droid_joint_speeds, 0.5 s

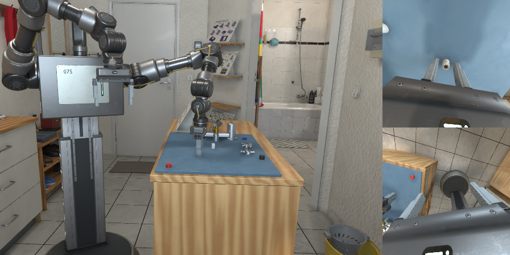R joints 141 -12 -121 91 -44 48 -161, 453 61 1144, 0 0 -100, 0 -100 0, 110. L joints -48 119 17 124 -51 -2 12, 368 463 895, 0 0 -100, 78 -62 0, 37. Torso joints 734. Base. Camera 1547 -173 1292, -87 44 -21, 44 90 3

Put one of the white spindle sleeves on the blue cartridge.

[0.00, 0.00, 0.00, 0.00, 0.00, 0.00, 0.00, 0.00, -0.02, 0.00, 0.00, -0.01, 0.01, -0.01, -0.01, 0.67, 0.000, 0.000, 0.000, 0.000]
